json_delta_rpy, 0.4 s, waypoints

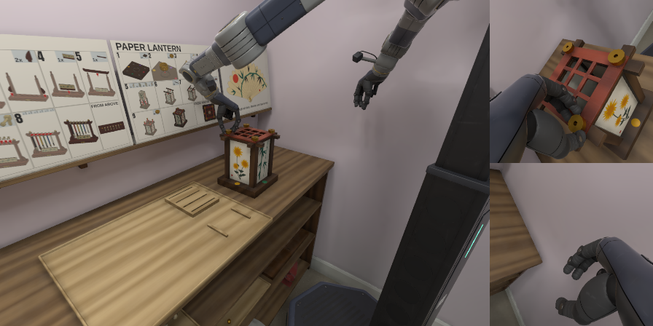R 303 -198 328, 0 0 -100, 83 -56 0, 34, tips 15 23 125, 24 71 126, 6 71 125, -10 40 67, -21 39 60. L 521 268 235, 0 0 -100, 14 99 0, 20, tips 16 -28 124, 24 -64 125, 6 -63 125, -10 -43 56, -22 -42 51. Base. Camera -256 693 498, 76 -49 -41, -53 -85 3

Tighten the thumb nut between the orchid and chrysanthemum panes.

{"right": {"position": {"x": -0.1, "y": 0.3, "z": 0.1}, "thumb": {"thumb_x": 0.1, "thumb_y": 0.3, "thumb_z": 0.0}, "index": {"index_x": 0.0, "index_y": -0.4, "index_z": 0.0}, "middle": {"middle_x": 0.0, "middle_y": -0.4, "middle_z": 0.0}, "ring": {"ring_x": -0.1, "ring_y": 0.8, "ring_z": -0.5}, "little": {"little_x": -0.1, "little_y": -0.1, "little_z": -0.2}}, "left": {"position": {"x": -0.5, "y": -0.1, "z": -2.1}, "rotation": {"roll": 0.4, "pitch": -0.2, "yaw": 35.4}, "grip": 0.36, "thumb": {"thumb_x": -0.2, "thumb_y": 6.4, "thumb_z": 0.0}, "index": {"index_x": -0.1, "index_y": -6.5, "index_z": -0.1}, "middle": {"middle_x": 0.0, "middle_y": -8.5, "middle_z": 0.0}, "ring": {"ring_x": 0.0, "ring_y": 2.7, "ring_z": 4.6}, "little": {"little_x": 0.5, "little_y": 1.6, "little_z": 3.1}}}
